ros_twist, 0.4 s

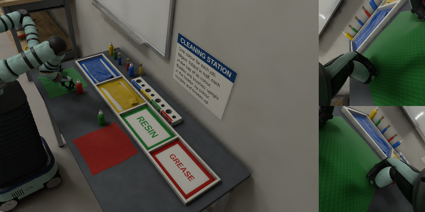R 441 -95 5, 1 0 -100, 100 -2 1, 0, tips 11 41 98, 17 43 102, 3 49 102. L 444 84 5, 0 0 -100, -100 1 0, 0, tips 14 -37 98, 17 -43 101, 4 -43 101. Base. Camera 95 -1402 1066, 47 56 -68, 80 -60 7

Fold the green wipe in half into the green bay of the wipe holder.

right_twist: {linear: {x: 0.000, y: 0.000, z: 0.000}, angular: {x: 0.00, y: 0.00, z: 0.00}}
right_gripper: {position: 0.004}
right_thumb: {thumb_x: 0.001, thumb_y: 0.016, thumb_z: 0.001}
right_index: {index_x: 0.000, index_y: -0.013, index_z: 0.000}
right_middle: {middle_x: 0.001, middle_y: -0.015, middle_z: 0.001}
left_twist: {linear: {x: 0.000, y: 0.000, z: 0.000}, angular: {x: 0.00, y: 0.00, z: 0.00}}
left_gripper: {position: 0.005}
left_thumb: {thumb_x: -0.011, thumb_y: 0.057, thumb_z: 0.039}
left_index: {index_x: 0.003, index_y: -0.040, index_z: 0.026}
left_middle: {middle_x: -0.001, middle_y: -0.017, middle_z: 0.015}
cmd_vel: {linear: {x: 0.000, y: 0.000}, angular: {z: 0.000}}
